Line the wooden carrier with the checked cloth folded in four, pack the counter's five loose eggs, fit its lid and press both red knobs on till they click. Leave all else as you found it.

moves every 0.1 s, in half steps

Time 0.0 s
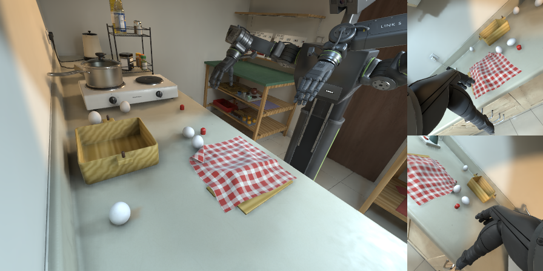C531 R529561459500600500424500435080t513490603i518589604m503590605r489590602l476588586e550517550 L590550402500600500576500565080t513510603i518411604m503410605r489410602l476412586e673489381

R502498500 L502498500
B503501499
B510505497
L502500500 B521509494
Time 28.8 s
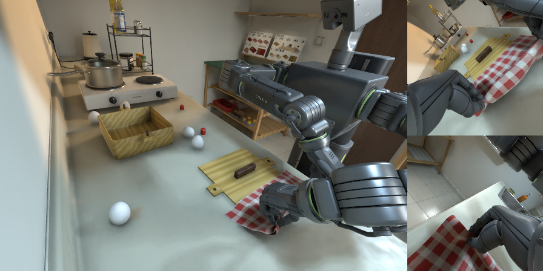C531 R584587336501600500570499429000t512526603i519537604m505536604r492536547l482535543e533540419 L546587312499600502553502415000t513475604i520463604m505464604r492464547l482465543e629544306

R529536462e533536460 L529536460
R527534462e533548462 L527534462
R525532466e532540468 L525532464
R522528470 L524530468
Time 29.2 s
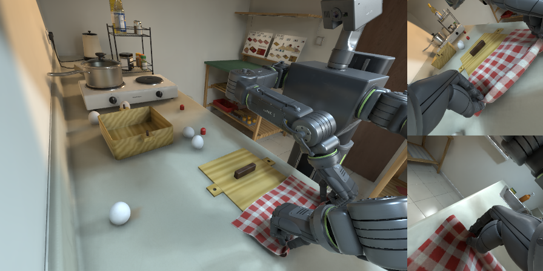C531 R589593329501600500570499429000t512526603i519537604m505536604r492536547l482535543e539546412 L551593305499600502553502415000t513475604i520463604m505464604r492464547l482465543e632546305

R518520478 L518520476
hold
R506504498 L504502498
R500500502
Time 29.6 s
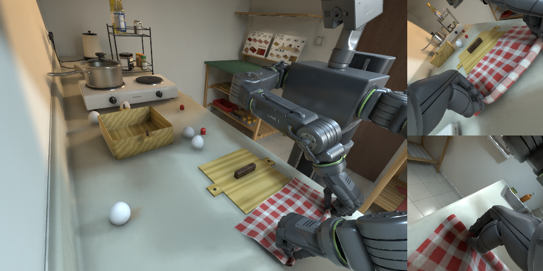C531 R591595327501600500570499429000t512525603i519537604m505536604r492536547l482535543e542548410 L553595303499600501553502415000t513475604i520463604m505464604r492464547l482465543e633547305

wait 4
R500498504 L500498504
hold
hold
R500498504 L500498504
hold
hold
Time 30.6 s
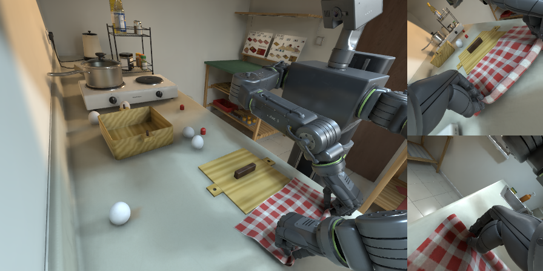C531 R590595327501600500570499429000t512526603i519537604m505536604r492536547l482535543e541548410 L552595303499600501553502415000t513475604i520463604m505464604r492464547l482465543e632547305

R500500504t502517494i498495497m499495496r500500501 L500500504t501481494i497506497m499505496
R500502504t501505499i501508502m501509501r500499503l500500501 L500502504t500493498i501492501m501491500r500500501l500500501
Rt500492501i502523503m501523502r500498507l500499504 Lt499508500i502478502m501477501r500502506l500501503
R502502502t500485501i502528502m501524501r500499505l501498504 Lt499514501i503471502m500473501r500502507l501502504
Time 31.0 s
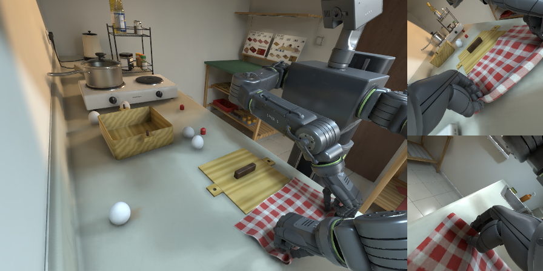C531 R590596327501600500570499429013t513525604i521550606m506550605r492534551l481534545e541548410 L552596303499600501553502415013t513475604i521450606m506450605r492466550l482465545e632547305

R502500502t500484501i500522500m499523500l500499503 Lt499516501i500478500m499477500l500502503
R502496502i499511499r500500502 L502496504m499488500r500500504l500501502
R500480504m499506500l500500501 L502482504t500503500r500500502
R500462504t500499500r500500502l500500501 L502464504500498500500m500499500l500500501
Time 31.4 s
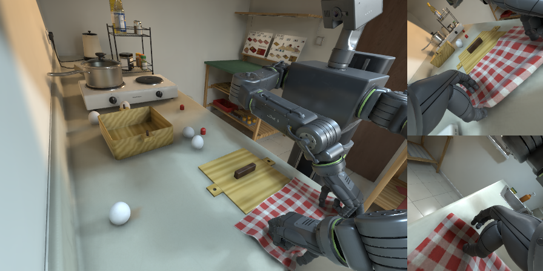C531 R590594327501600500570499429042t513512604i520566606m505567605r492534554l482534547e541548410 L552594303499600501553502415042t512488604i520434605m505433605r492466555l482467548e633547305

R492450506500508500500l500500501 L506452508500492500500l500500501
R486450508500520498500r500500501l500500501 L512450512502482500500l500500501
R478464510498532498500l501499502 L518462516504470500500l501500502
R476478512498542496500 L520476520504462500500
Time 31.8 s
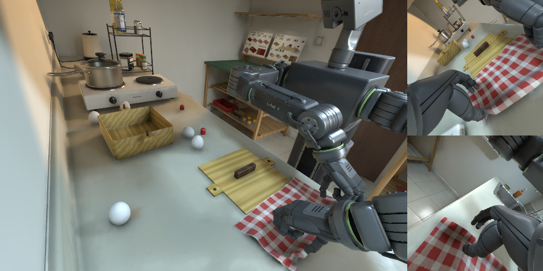C531 R588587328502600499561498421042t513512604i520566605m505566605r492534555l482533549e539543412 L554587305499600502563502422042t512488605i520433605m505433605r492466555l482467549e637544304

R472492514498546496500e474486526 L524490520506456500500
R470496514500548494500e476490526 L524496522506454498500e562494497
R470500514500548494500e476508524 L526500522506452498500
R468498514500550496500e480506520 L524500524506452498500
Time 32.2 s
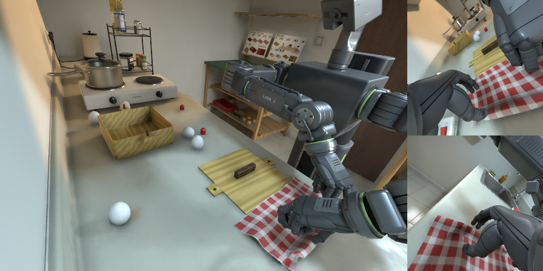C531 R583587330504600498537497407042t513512604i520566605m505566605r492534555l482533550e535540417 L558587308499600505581504442042t512488605i520433605m505433605r492466556l482467550e647543304

R468500514498550496500e482496520 L526500524506452500500
R470500512498550496500e486488518 L526500524506454500500
R468500512498548496500 L526498524506454500500
R470500514500548496500 L526500524506454498500
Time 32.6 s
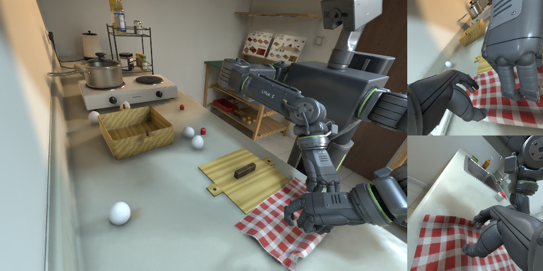C531 R578587331506600496509495401042t513512604i520566605m505566605r492534555l482533550e532539420 L562587311497600508594505466042t512488605i520433605m505433605r492466556l482467550e657543304

R468500514500548494500 L524498524506454498500
R468500514498550494500 L526500524506452498500
R468498514498550496500 L526498524504452500500
R470498514498550496500 L526500524504452500500
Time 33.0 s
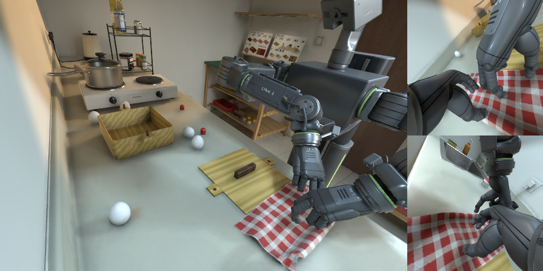C531 R572587333507599493480495402042t513512604i520566605m505566605r492534555l482533550e531538422 L567587315496599509600505493042t512488605i520433605m505433605r492466556l482467550e665543306

R470498514500550496500e500492502 L526500524506454500500
R470500512500548496500e504488498 L524500524506454500500
R468500512500548496500e506478498 L522498522506456500500
R470500514498548496500e506480498 L520498520504460500500
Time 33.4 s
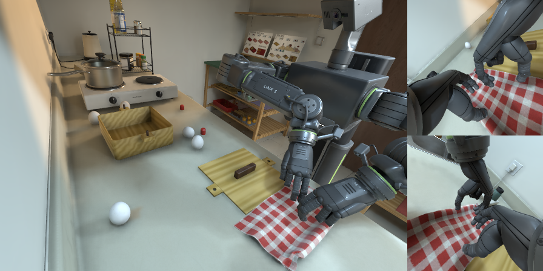C531 R567587335508599491453495412042t513512604i520566605m505566605r492534555l482533550e531536422 L571587318493599511598505520042t512488605i520433605m505433605r492466556l482467550e670544307

R472500514498546496500e506482498 L516498516504468498500
R474500512498542496500e508482496 L512500514502478498500
R480500510500532498500e510480494 L506498508502488500500
R486498506500524498500e512476494
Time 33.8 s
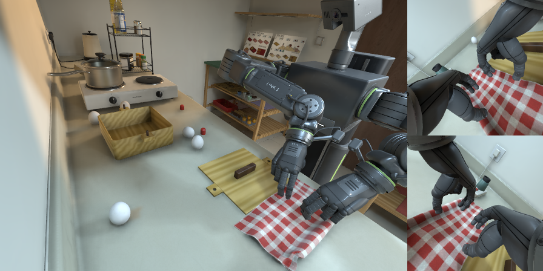C531 R563587336508599488434496425042t513512604i520566605m505566605r492534555l482533550e532532422 L572587320492599512595504532042t512488605i520433605m505433605r492466556l482467550e672544307

R492498506
hold
R498498504500502500500
hold
hold
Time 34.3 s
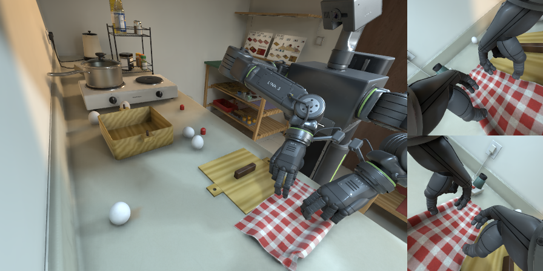C531 R562587337507599488431496428042t513512604i520566605m505566605r492534555l482533550e533530422 L572587320492599512595504532042t512488605i520433605m505433605r492466556l482467550e672544308

hold
R502506500 L500506502
R500518498 L500520500
R500534494 L498534498500500498500
R498544492 L496546494
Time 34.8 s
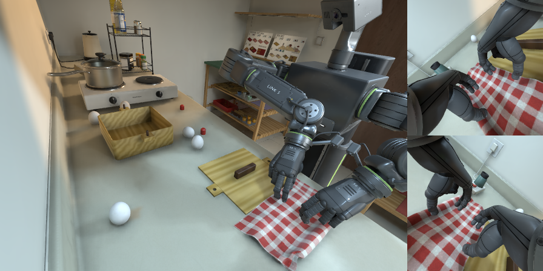C531 R562591336507599488431496428042t513512604i520566605m505566605r492534555l482533550e533532421 L572591319492599512595504532042t512488605i520433605m505433605r492466556l482467550e672545307

R498546492 L496546494
R498542494 L498544496
R498530496 L498530498
R500520500 L500520500
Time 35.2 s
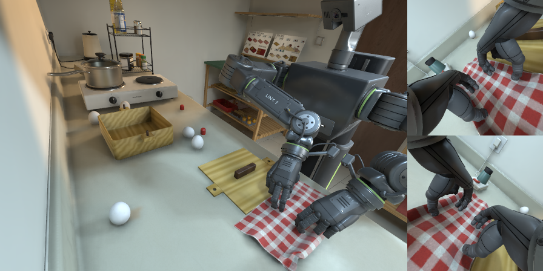C531 R561597334507599488431496428042t513512604i520566605m505566605r492534555l482533550e533537419 L572597318493599512595503532042t513488604i520433605m505433605r492466556l482467550e671546307

R500512500 L500514502
R500510500t500500501 L500510500
R498506500 L498508500
R498506500 L500506500
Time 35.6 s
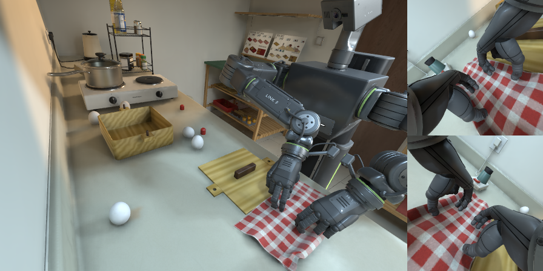C531 R561597334508599488431497428042t513512604i520566605m505566605r492534555l482533550e533537419 L572597318493599512595503532042t513488604i520433605m506433605r492466556l482467550e670546307

L500504500
Rm501501501 Lm500500501
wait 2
Rt499501500
Rt500505500i500495500m500495500 L500506502t500495500i500505500m500505500
R500510502e496514502 L500508502
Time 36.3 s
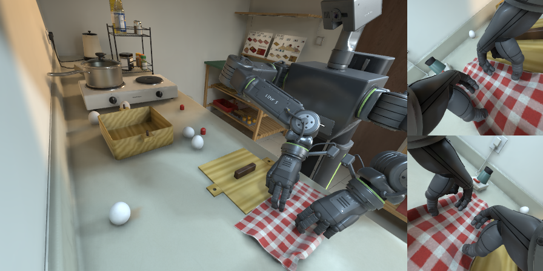C531 R561597334508599488431497428041t513512605i520565606m506566606r492534555l482533550e533537419 L572597318493599512595503532041t513488604i520434605m506434605r492466556l482467550e670546307

Ri500494500m499494500e498518498 L500510502i500505500m500505500
Rt500505500i500494500m499494500 Lt500495500i500505500m500505500
Ri500494500m500495500 Li500504500m500505500
Rt500501500i500494500m500495500 Lt500495500i500504500m499505500
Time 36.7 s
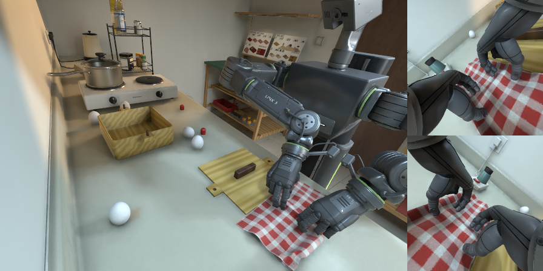C531 R561597335508599488431497428033t513513605i520558606m505559605r492534555l482533550e533539419 L572597318493599512595503532033t513487604i520441605m506440605r492466556l482467550e670546307

Ri500494500m500495500 Li500504500m499505500
Ri500494500m500495500 Lt500495500i500504500m500505500
Ri500494500m500495500 Lt500495500i500504500m500505500
Rt500501500i500494500m499495500 Lt500494500i500504500m500505500
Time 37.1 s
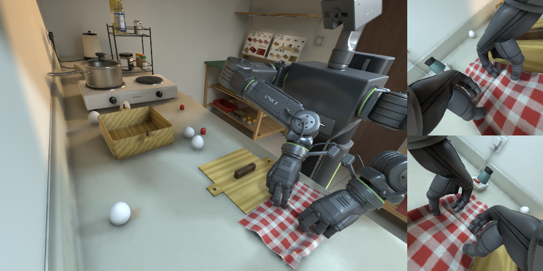C531 R561597334508599488431497428028t513512604i520550606m506555605r492534555l482533550e533539419 L572597318493599512595503532027t513485605i520445605m506445605r492466556l482467550e670546307

Ri499494500m499495500 Li500504500m500505500
Ri499493500m499495500 Lt500494500i500505500m500505500
Ri500493499m500495500 Lt499494500i500505500m500505500
Ri500493498m500495500 Lt499494500i500505500m499505500
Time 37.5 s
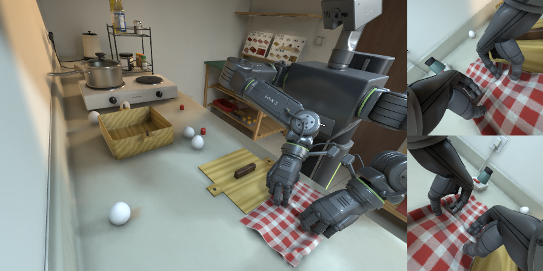C531 R561597334508599488431497428022t513512604i520543606m505550605r492534555l482533550e533539419 L571597318493599512595503532019t513482605i520451605m506449605r492466556l482467550e670546307

Rm500495500 Lt499493500i500505500m499505500
Rm500495500 Lt499493500i500505500m499505500
Rm500495500 Lt500493500i500505500m500505500
Rm500495500 Lt500493500i499505499m500505500
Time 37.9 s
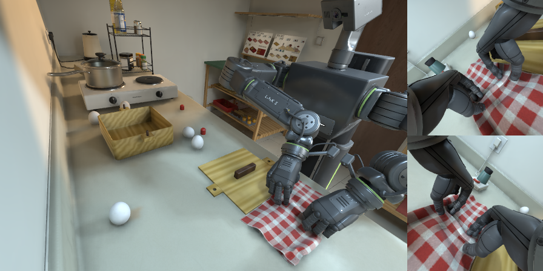C531 R561597334508599488431497428017t513512604i520538604m506545605r492534555l482533550e533539419 L571597318492599512595503532009t513477605i521456606m505454606r492466556l482467550e670546307

Rt500509499i500501500m499498499 Lt500492500i499506499m500500499
Rt501518497i498497499m499495497r500500498l500501499 Lt500495499i499502499m499502499
R500500502t502526494i497493497m499492495l500500498e496508504 L502502500t500487496i498505498m499507497r500500499l500500499
R498482502t502524494i497491496m499491495r500500497l501500498e496504504 L500486500t501479492i497509496m499511496r500500497l500500498
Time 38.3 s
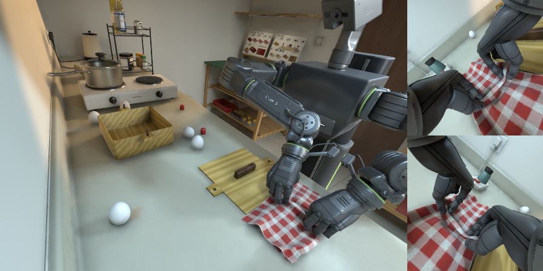C531 R562597334508599488431497428003t514524603i519537604m505541603r492534554l482533549e533539419 L572597318493599512595503532003t514474605i519460605m505455605r492466555l482467550e670546307

R498462502t501518495i497491496m499491497l501500498 L500466500t502475490i497511495m499513494
R500446504t501518494i497490495r500500498l501500498e500470506 L502448502l500500498
R502444506t501518494m499492497r500500498l500500498e504460504 L504446506r500500498l501500498
R502454506t500519493m500491495r500500498l500500498 L502454506i499512495r500500498
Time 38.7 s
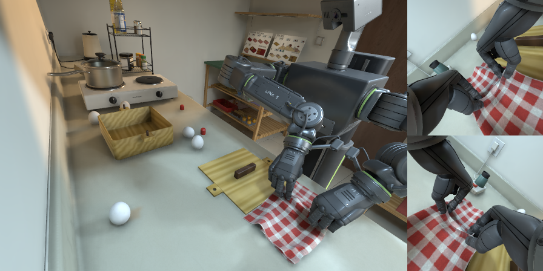C531 R561590334508599488431496428000t515525603i520538604m504538604r492534552l483533546e533536420 L571591318493599512595503532000t512472605i516460605m504459604r492466552l482467547e671545307

R500470504t500520493m500491495r500500498l500500498 L500470502t503476490r500500498l500500498
R500484502i495491495m499491495r500500498 Lr500500498l500500498
Rm499491495r500500498l500501498 L500494502r500500498
Rt500521493r500501498 Lr500500498l500500498
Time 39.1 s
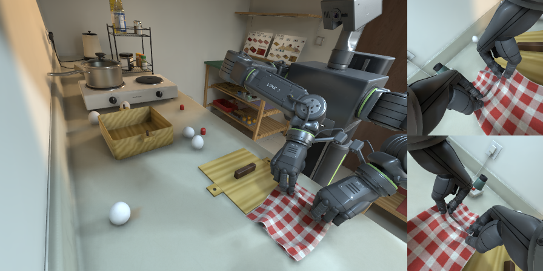C531 R561587334507599488431496428000t515526603i521539604m505537604r492534549l482533544e533533420 L571587318493599512595503532000t513472605i519460605m504459604r492467550l482467545e671544307

Rm498491495 Lr500499498l500499498
Rm499490494l500501499
Rr499501499 L500498502
Rt500521492 Lr499499499l500499499
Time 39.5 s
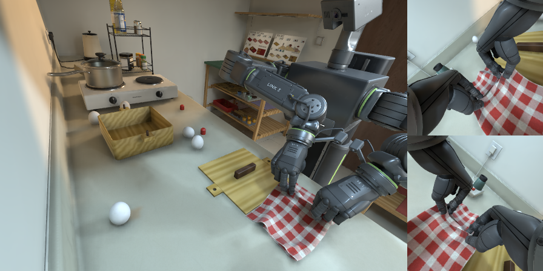C531 R561586334507599488431496428000t516526604i521539605m505537605r492535548l482535543e533533420 L572587318493599512595503532000t513472605i519460605m504459604r492466548l482466543e671544307

hold
Rr500501499
Lr500499499
hold
hold
Lr500499500
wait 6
R500480502e506480500 L500480502
R500462502e510456504 L500460502
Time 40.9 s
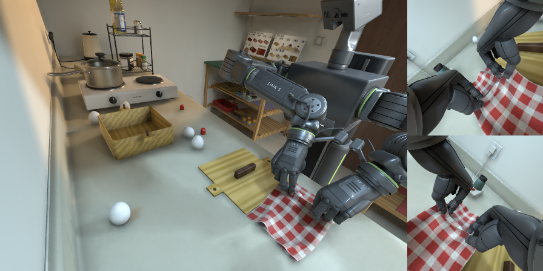C531 R561585334507599488431496428000t516526604i521539605m505537605r492536547l482535542e533533421 L571585318493599512595503532000t513472605i519460605m504459604r492464547l482465542e671544307

R500436504e512444508 L502436504
R500422506e516434512 L502422504
R498412508e516430518 L498412506
R492410512e512436524 L492410510500502502500
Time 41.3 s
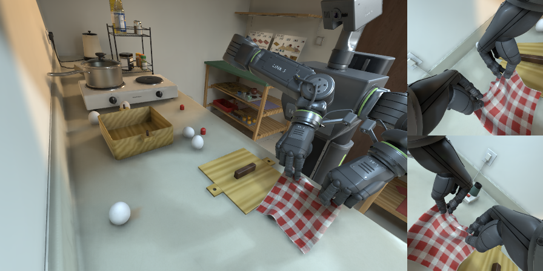C531 R561573335507599488431496428000t516526604i521539605m505537605r492536547l482535542e535522423 L571573318492599512595503532000t513472605i519460605m504459604r492464547l482465542e671542307

R478418524498500500500e497452536 L480418524498500502500
R463430539498498502500e481468550 L465430539498500504500
R445450555496498504500e467480564 L447448555496500504500
R433468565496498506500e459490575 L435466565496500506500
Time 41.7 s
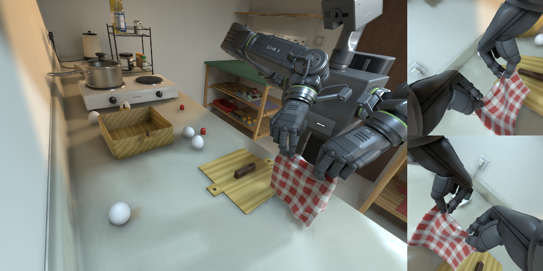C531 R554562341506599486432494427000t516526604i521539605m505537605r492536547l482535542e533515430 L565562324490599511595506532000t513472605i519460605m504459604r492464547l482465542e664536306

R429480569e457496581 L431478569496498506500
R427484571498500506500e459500583 L429484571496498506500
R429486571498498506500e463504585 L429486571496498506500
R427486573498498506500e465506589 L429486573496498506500
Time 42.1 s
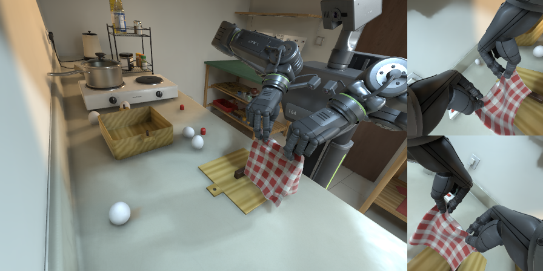C531 R542559352503599484433490427000t516526604i521539605m505537605r492536547l482535542e526514444 L553559335487599508594509533000t513472605i519460605m504459604r492464547l482465542e650530306

R427486573498498506500e469510590 L427486573498498506500
R427486573496500506500e473512590 L427486573496498506500
R427486571e479514588 L427488573496498506500
R427486571498500506500e483514590 L429488573496500506500
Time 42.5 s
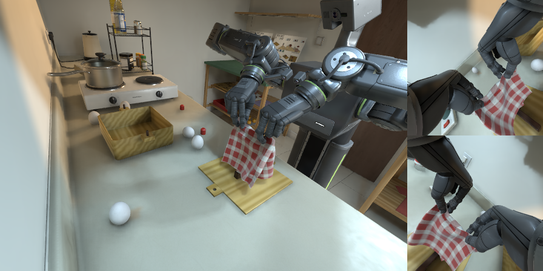C531 R529557364500598482433487427000t516526604i521539605m505537605r492536547l482535542e522516460 L540557347485599506593512534000t513472605i519460605m504459604r492464547l482465542e634524309

R427486571498498506500 L429486573496500508500
R429486571496498506500 L429486571
R427486571496498506500 L429486571496498506500e413476547
R429486571 L427486571496498506500e415474553
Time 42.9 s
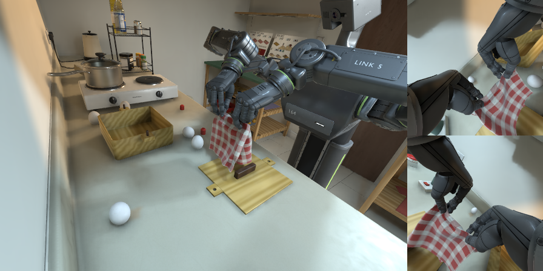C531 R517555375497598480435483426000t516527604i521539605m505537605r492536547l482535542e520519474 L528555359482598504593516534000t513472605i519460605m504459604r492464547l482465542e618520315

R429486569498500506500 L429486571496498508500
R433486567498500506500 L433488567
R445490555 L445490555498498506500
R459492541498498504500 L459492541
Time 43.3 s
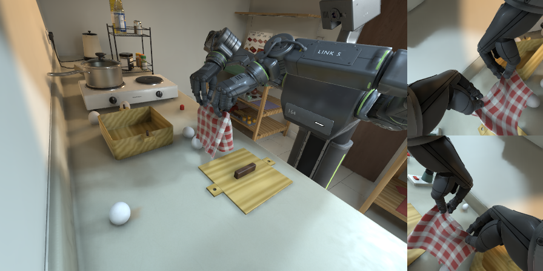C531 R505553386495598479435481426000t516527604i521539605m505537605r492536547l482535542e520523487 L517553370479598502592519534000t513472605i519460605m504459604r492464547l482465542e606517325

R476494522 L476494522498500504500
hold
R500498502
hold
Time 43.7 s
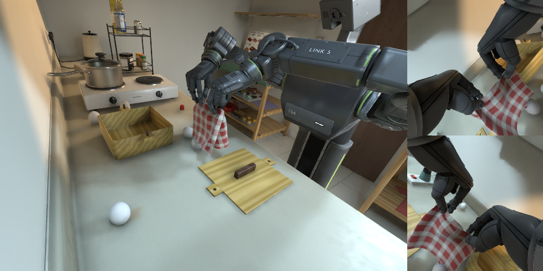C531 R503552388494597478436480426000t516527604i521539605m505537605r492536547l482535542e521525490 L514552372477597502592521534000t513472605i519460605m504459604r492464547l482465542e602516327

L504500500
hold
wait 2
R506498498 L506498496
R506498496
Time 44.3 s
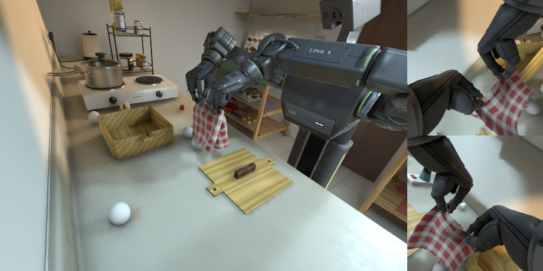C531 R503553388494597479436480426000t516527604i521539605m505537605r492536547l482535542e521525490 L514552372477597502592521534000t513472605i519460605m504459604r492464547l482465542e602517327

hold
hold
hold
hold
B500497500
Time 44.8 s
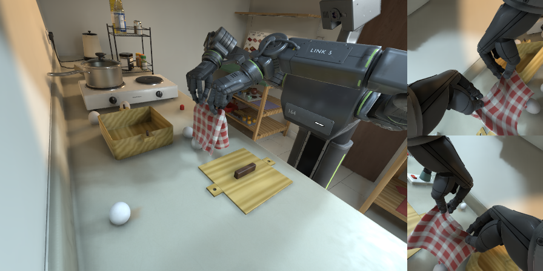C531 R503553387494597479436480426000t516527604i521539605m505537605r492536547l482535542e521525489 L514552371477597502592521534000t513472605i519460605m504459604r492464547l482465542e603517327

B500488500
R502498502498500500500 L502500502 B500475500
R498500508 B501461499
B501450499
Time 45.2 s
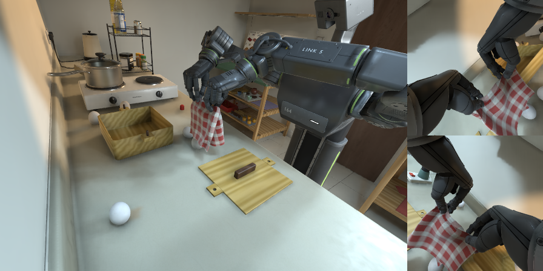C531 R499552394494597478436479426000t516527604i521539605m505537605r492536547l482535542e516525497 L510552378477597502592521534000t513472605i519460605m504459604r492464547l482465542e598517335

B501443499
B501439499
B501439499
B501442499
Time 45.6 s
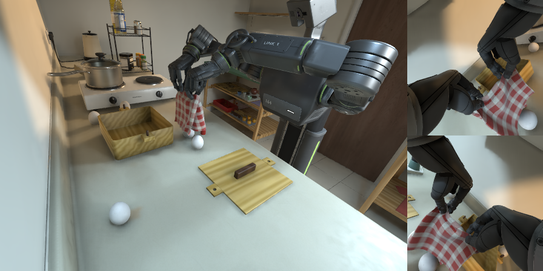C531 R485553416494597478436479426000t516527604i521539605m505537605r492536547l482535542e502525518 L496552400477597502592521534000t513472605i519460605m504459604r492464547l482465542e584517355

B501449499
B501458499
B500469499
B500483499
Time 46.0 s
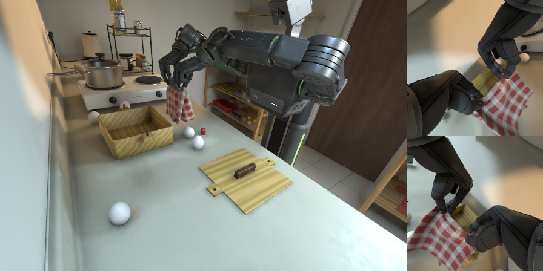C531 R474553432494597478435479426000t516527604i521539605m505537605r492536547l482535542e492525533 L485553416478597502592521533000t513472605i519460605m504459604r492464547l482465542e574517370

hold
hold
hold
hold
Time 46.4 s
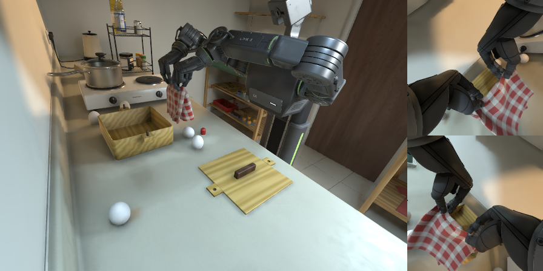C531 R474552431494597478436479426000t516527604i521539605m505537605r492536547l482535542e492525534 L485552415477597502592521533000t513472605i519460605m504459604r492464547l482465542e573517371

hold
hold
hold
hold
